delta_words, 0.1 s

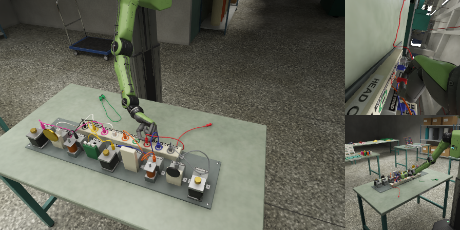R -125 724 644, -9 43 -90, 99 -9 -14, 2, tips 18 34 106, 18 57 109, 7 45 62, -10 43 56. Base. Camera 796, -1 66 75, 100 1 0

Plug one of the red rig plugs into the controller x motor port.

R down 5 tipright 1 close 2t501508496i502491495m500500500r500500500 B500500500
